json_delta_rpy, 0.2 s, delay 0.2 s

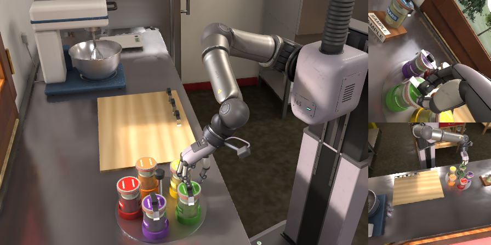R 554 61 996, 1 0 -100, 95 -30 1, 16, tips 13 24 105, 20 53 105, 5 53 105, -8 34 55. Base. Camera 964 690 1658, -44 -72 -55, -85 52 0

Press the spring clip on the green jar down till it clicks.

{"arm": {"grip": 0.23, "index": {"index_x": 0.8, "index_y": 1.3, "index_z": 1.0}, "middle": {"middle_x": -0.2, "middle_y": 1.5, "middle_z": -0.1}}}
